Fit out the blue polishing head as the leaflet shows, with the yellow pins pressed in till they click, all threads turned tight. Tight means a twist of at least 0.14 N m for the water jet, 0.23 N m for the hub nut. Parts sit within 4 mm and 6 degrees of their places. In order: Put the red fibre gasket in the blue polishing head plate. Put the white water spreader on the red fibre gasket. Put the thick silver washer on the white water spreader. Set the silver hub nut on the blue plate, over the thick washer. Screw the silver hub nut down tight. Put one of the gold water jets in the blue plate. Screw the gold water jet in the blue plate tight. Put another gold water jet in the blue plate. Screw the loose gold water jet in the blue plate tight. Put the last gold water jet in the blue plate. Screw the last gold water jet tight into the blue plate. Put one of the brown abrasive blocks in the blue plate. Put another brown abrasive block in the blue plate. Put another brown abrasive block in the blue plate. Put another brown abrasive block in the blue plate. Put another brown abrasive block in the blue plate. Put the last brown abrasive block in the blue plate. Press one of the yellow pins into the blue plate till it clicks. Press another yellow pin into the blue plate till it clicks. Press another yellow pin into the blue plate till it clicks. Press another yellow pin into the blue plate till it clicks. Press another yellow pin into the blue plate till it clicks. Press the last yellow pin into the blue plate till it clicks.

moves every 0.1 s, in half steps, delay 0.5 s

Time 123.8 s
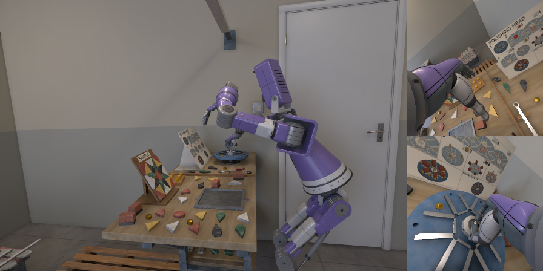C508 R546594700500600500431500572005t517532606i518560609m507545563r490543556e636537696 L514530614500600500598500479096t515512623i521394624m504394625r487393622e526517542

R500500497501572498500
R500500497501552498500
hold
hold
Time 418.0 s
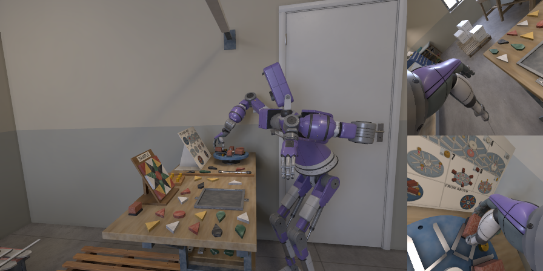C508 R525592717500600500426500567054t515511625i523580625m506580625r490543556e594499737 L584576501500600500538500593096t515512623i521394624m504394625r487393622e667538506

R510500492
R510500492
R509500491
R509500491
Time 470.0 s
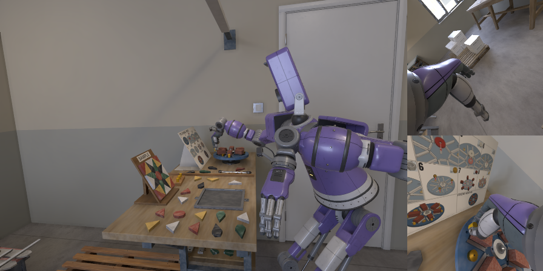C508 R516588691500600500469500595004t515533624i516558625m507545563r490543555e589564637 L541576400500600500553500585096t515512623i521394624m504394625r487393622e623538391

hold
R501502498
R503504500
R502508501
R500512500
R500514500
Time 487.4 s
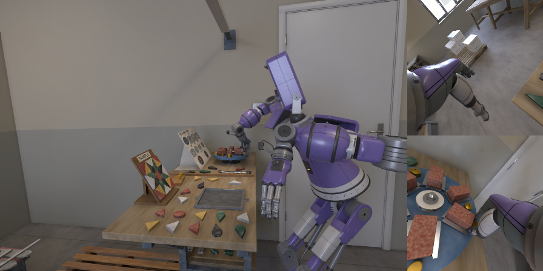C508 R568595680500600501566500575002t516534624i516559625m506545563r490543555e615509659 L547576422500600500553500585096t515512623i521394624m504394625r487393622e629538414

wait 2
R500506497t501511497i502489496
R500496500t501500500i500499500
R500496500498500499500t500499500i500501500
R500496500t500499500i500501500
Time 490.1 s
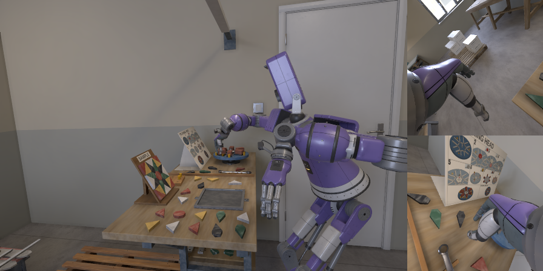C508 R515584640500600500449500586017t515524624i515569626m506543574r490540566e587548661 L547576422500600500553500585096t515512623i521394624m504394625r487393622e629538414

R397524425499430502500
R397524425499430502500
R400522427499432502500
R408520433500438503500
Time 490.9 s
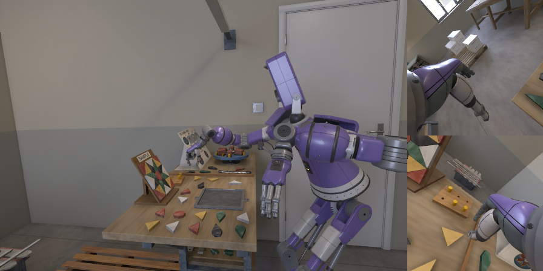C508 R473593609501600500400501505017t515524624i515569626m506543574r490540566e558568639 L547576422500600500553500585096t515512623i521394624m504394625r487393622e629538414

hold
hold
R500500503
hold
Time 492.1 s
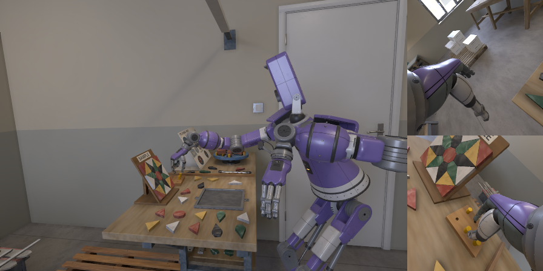C508 R456601597500600500406500467017t515524624i515569626m506543574r490540566e548569626 L547576422500600500553500585096t515512623i521394624m504394625r487393622e629538414

hold
R501500498
R502500497
hold
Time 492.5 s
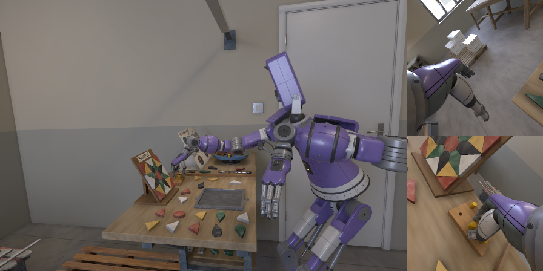C508 R456607597500600500406500467017t515524624i515569626m506543574r490540566e549571626 L547576422500600500553500585096t515512623i521394624m504394625r487393622e629538414

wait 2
Rt500505500i500494500
hold
Ri500494500
Rt499504500i500494500
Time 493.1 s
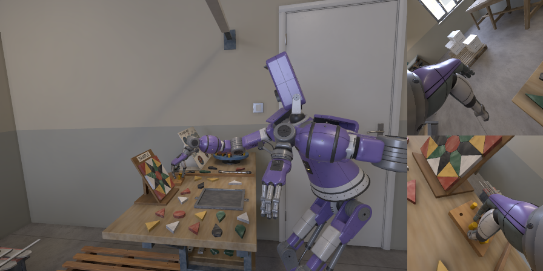C508 R456607597500600500406500467017t515524624i515569626m506543574r490540566e549571626 L547576422500600500553500585096t515512623i521394624m504394625r487393622e629538414

Ri501494500
Rt500504500i501494500
Rt500502500i500497500
Rt501506498i501493497m500500499r500500499
Rt501512496i502487495m500500497r500500497
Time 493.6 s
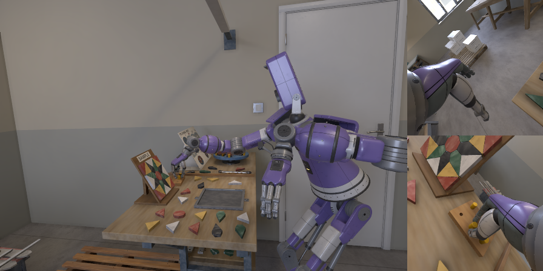C508 R456607597500600500406500467008t515529624i515562626m506544574r490540566e549571626 L547576422500600500553500585096t515512623i521394624m504394625r487393622e629538414

Rt502517494i503483493
Rm500500497r500500497
Rt502517495m500500497r500500497
Rm500500497r500500497
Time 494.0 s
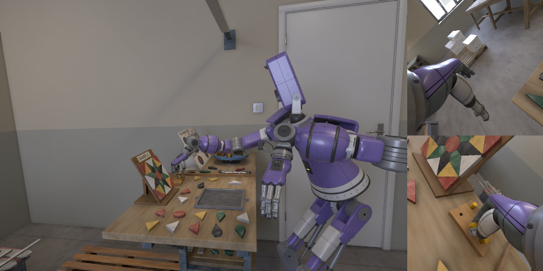C508 R456606597500600500406500467005t515531625i516558626m506544574r490540566e549571626 L547576422500600500553500585096t515512623i521394624m504394625r487393622e629538414

Rm500500497r500500497
hold
R500498500m500500497r500501497
R500492500
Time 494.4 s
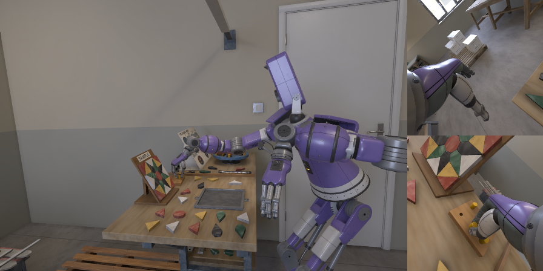C508 R456607597500600500406500467003t515532624i516558625m507544570r490540562e549571626 L547576422500600500553500585096t515512623i521394624m504394625r487393622e629538414

R500486500m500500497
R500480500m500500497r500501499
R500466503
R504444505
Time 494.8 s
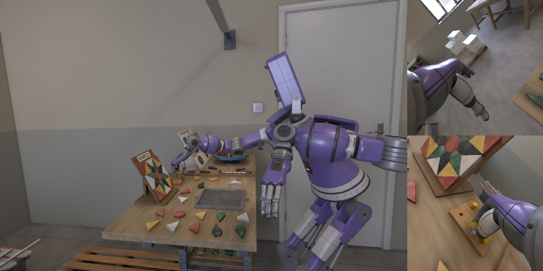C508 R456606597500600500406500467003t515532624i516558625m507544567r490541558e549571626 L547576422500600500553500585096t515512623i521394624m504394625r487393622e629538414

R519438528500502500500m500501499r500501499
R546446564500508500500e537478563
R566460593501510498500
R577470603501512498500
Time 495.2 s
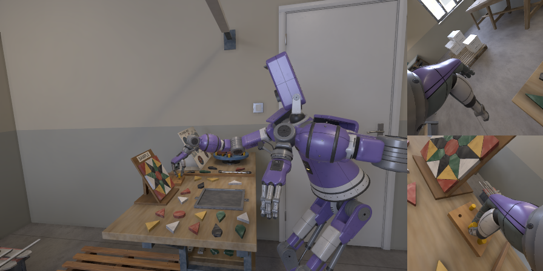C508 R456602597500600500406500467003t515532624i516558625m507544563r490542556e548569626 L547576422500600500553500585096t515512623i521394624m504394625r487393622e629538414

R577476606500512500500
R577476606500512500500
R578476609498512499500
R577478606498512499500
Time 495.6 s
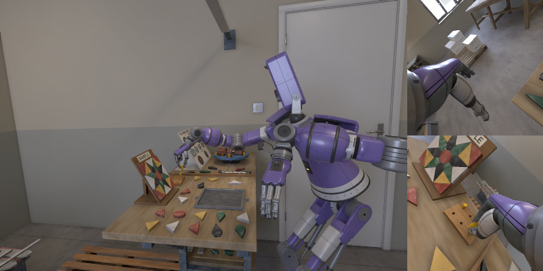C508 R464591608500600500404500471004t515532624i516558625m507545562r490543556e555565637 L547576422500600500553500585096t515512623i521394624m504394625r487393622e629538414

R579476610498514499500
R577476603501512498500
R575474602501510498500e592336523
R574474603501512498500e579364502
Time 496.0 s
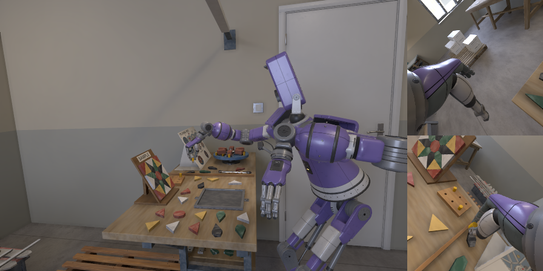C508 R480586630499600500402499480004t515532624i516558625m507545562r490543555e573559654 L547576422500600500553500585096t515512623i521394624m504394625r487393622e629538414

R579478614498516499500
R577486610498514499500
R578490611500512500500
R577492610500512500500
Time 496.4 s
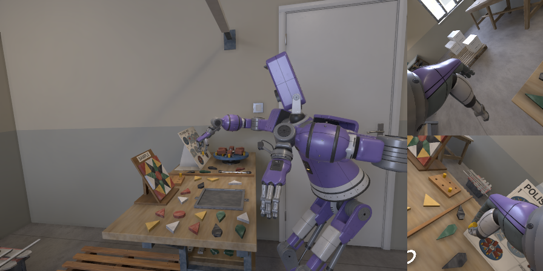C508 R496581652500600501401500488004t515532624i516558625m507545562r490543555e594532664 L547576422500600500553500585096t515512623i521394624m504394625r487393622e629538414

R576496607500512500500
R577500610501512498500
R577502610501512498500
R577500610501512498500
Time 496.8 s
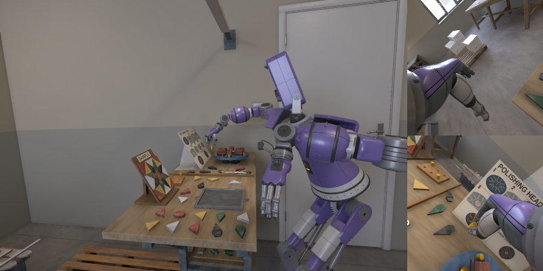C508 R512577676500600500400500498004t515532624i516558625m507545562r490543555e608518662 L547576422500600500553500585096t515512623i521394624m504394625r487393622e629538414

R577500610501512498500
R575500609501512498500
R572504607500512500500
R567508596500512500500
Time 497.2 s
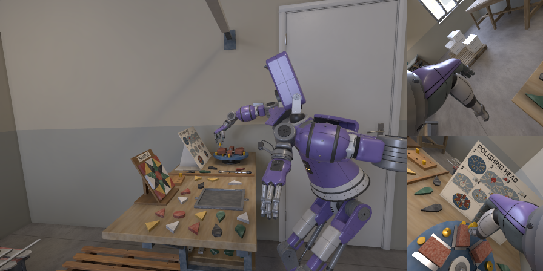C508 R528577698499600500400499507004t515532624i516558625m507545562r490543555e615519662 L547576422500600500553500585096t515512623i521394624m504394625r487393622e629538414

R555520575501510498500
R534542539
R513558506
R501556488501502498500
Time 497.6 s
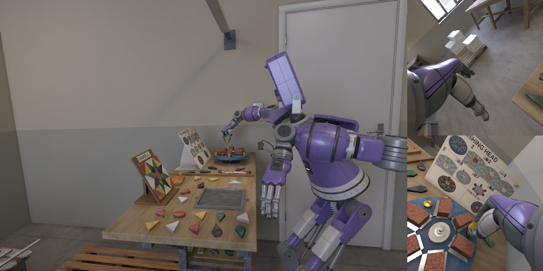C508 R544577721499600500401499515004t515532624i516558625m507545562r490543555e614525664 L547576422500600500553500585096t515512623i521394624m504394625r487393622e629538414

R499540487
R499522492
hold
hold
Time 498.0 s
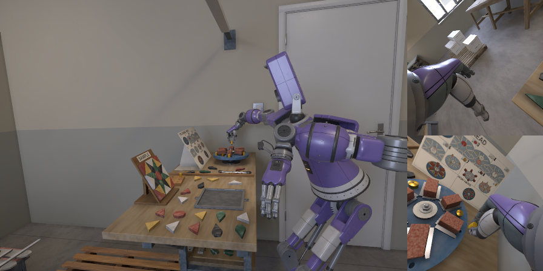C508 R551585731500600500402500519004t515532624i516558625m507545562r490543555e610531665 L547576422500600500553500585096t515512623i521394624m504394625r487393622e629538414

hold
hold
R500502497
R500506497
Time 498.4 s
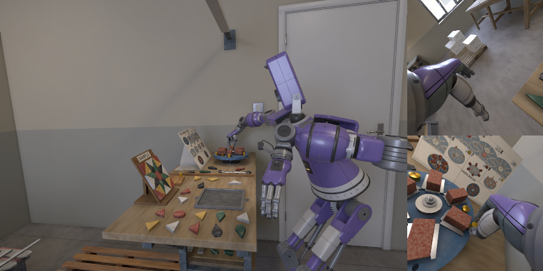C508 R551590729500600500402500520004t515532624i516558625m507545562r490543555e613531665 L547576422500600500553500585096t515512623i521394624m504394625r487393622e629538414

R498510499
R498512499
R500512500
hold
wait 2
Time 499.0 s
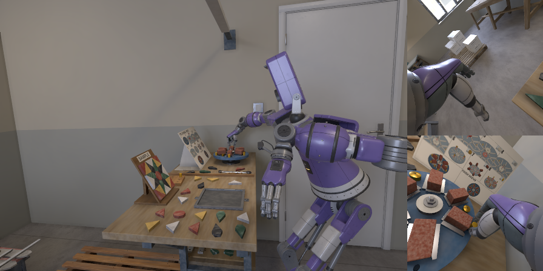C508 R551591729500600500402500520004t515532624i516558625m507545562r490543555e613531665 L547576422500600500553500585096t515512623i521394624m504394625r487393622e629538414

R500508500t501520493i503481492
R500512500i504480492
R498516499
R498516499
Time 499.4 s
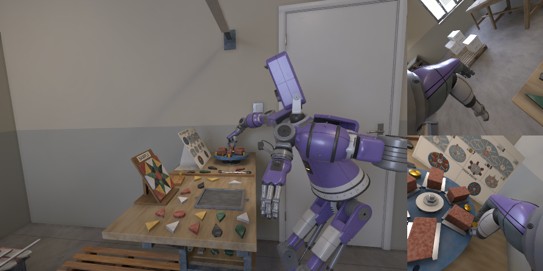C508 R551593729500600500402500520004t515532624i516558625m507545562r490543555e613532665 L547576422500600500553500585096t515512623i521394624m504394625r487393622e629538414

R499518494t504519493i497480491
R500518493t507518494i496480491
R501520496t510518494
R500520500
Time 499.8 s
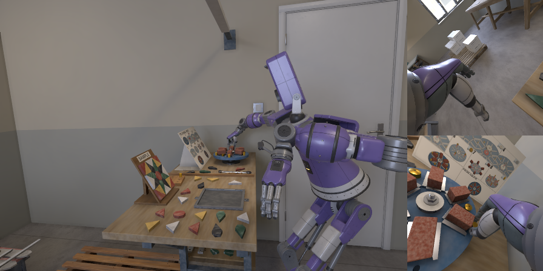C508 R551594729500600501402500521002t513534623i522557626m507545562r490543555e613532665 L547576422500600500553500585096t515512623i521394624m504394625r487393622e629538414

R500518497
R500520497t510520493
hold
R498520496t505519493
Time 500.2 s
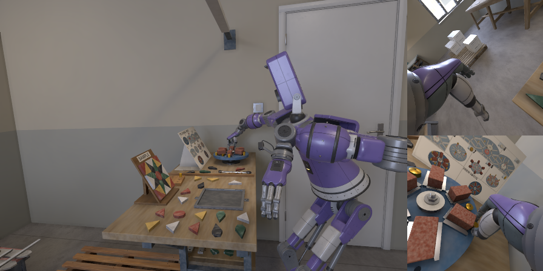C508 R551595729499600501402499521002t511534623i520557625m507545562r490543555e613533665 L547577422500600500553500585096t515512623i521394624m504394625r487393622e629538414

hold
hold
R498508499t503510497i499490496
R500498500t501500500i500500501e502508501
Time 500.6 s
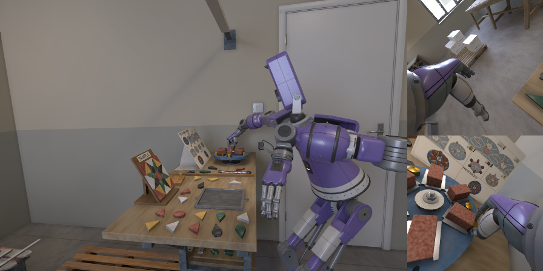C508 R551595729499600501402499521002t512534623i521556625m507545562r490543555e612533665 L547577422500600500553500585096t515512623i521394624m504394625r487393622e629538414

R502496501t501499500i501501500
Rt501499500i501502500
R500498500t500499500i500502499
Rt500498500i500502500
Rt501493501i498509500m500499504r500499504
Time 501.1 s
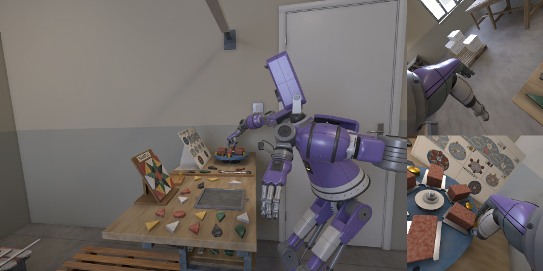C508 R551595729500600500402500521003t511533623i520556625m507545562r490543555e613534665 L547576422500600500553500585096t515512623i521394624m504394625r487393622e629538414

Rt502494501i496511500m500498507r500499505
Rt502497501i495512500m500499508r500499506
Rt502500500i494510500m499500506r500499505
Ri497502500m499500505r500499505
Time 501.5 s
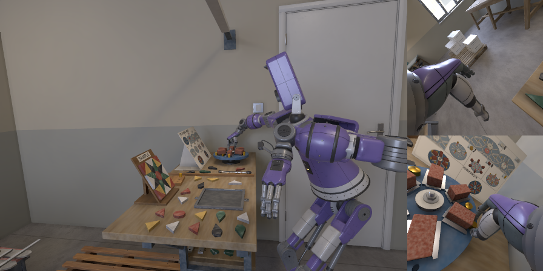C508 R551595729500600500402500520007t512531623i521559625m507545562r490543555e613534665 L547576422500600500553500585096t515512623i521394624m504394625r487393622e629538414

Rt501500500i499498500m500500502
R501498498i501496500m500500502r500499502
hold
R501498498
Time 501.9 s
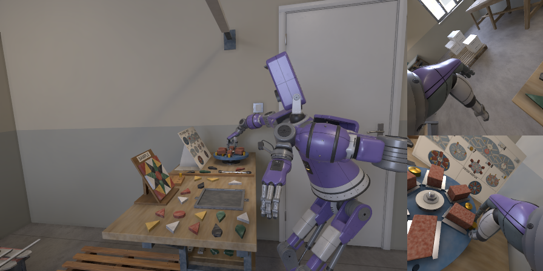C508 R551595729500600500402500520017t514525624i516570625m507543570r490542561e613534665 L547576422500600500553500585096t515512623i521394624m504394625r487393622e629538414

R500498500
hold
hold
hold
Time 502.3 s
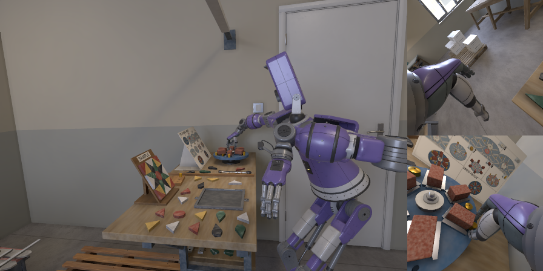C508 R551594729500600500402500520016t515525624i515570625m506543573r490540566e613534665 L547576422500600500553500585096t515512623i521394624m504394625r487393622e629538414

Rt501505500i500496500
hold
Rt500505500i500496500
Rt500504500i500496500
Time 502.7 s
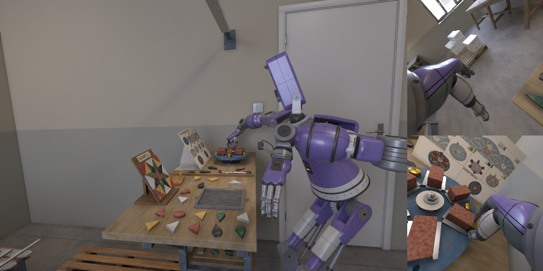C508 R551594729500600500402500520016t515525624i515569625m506543574r490540566e613534665 L547576422500600500553500585096t515512623i521394624m504394625r487393622e629538414

Rt500504500i500496500
Rt500499500i500496500
Ri500496500
Ri500496500
Ri501495500
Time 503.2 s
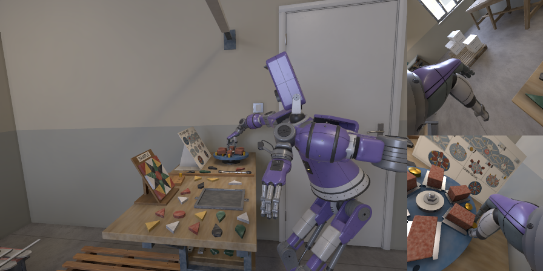C508 R551594729500600500402500520009t515530625i516565625m506543574r490540566e613534665 L547576422500600500553500585096t515512623i521394624m504394625r487393622e629538414

Rt500502500i500499500
Rt500507498i500496498m500500499r500500499
Rt500511497i501492497m500500497r500500497
Rt501512497i502489496
